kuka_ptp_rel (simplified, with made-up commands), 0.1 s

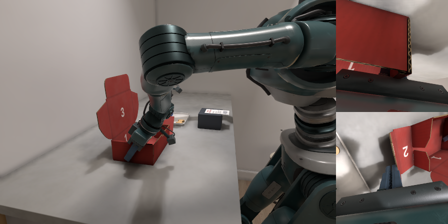R joints 78 49 -96 78 116 -61 17, 520 -220 64, 0 51 -86, -1 86 51, 4. L joints 87 29 -120 102 41 -57 97, 520 120 23, 55 -1 -84, 0 100 -1, 9. Torso joints 420. Base. Camera 223 740 362, 25 -93 -27, -97 -26 0

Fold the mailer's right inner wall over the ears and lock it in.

R: PTP_REL {A1 0.91, A2 -0.75, A3 0.25, A4 1.59, A5 -0.80, A6 0.21, A7 2.75}
R: GRIP(40.0)
L: PTP_REL {A1 -0.01, A2 0.06, A3 0.00, A4 0.01, A5 -0.03, A6 0.06, A7 0.00}
L: GRIP(6.9)
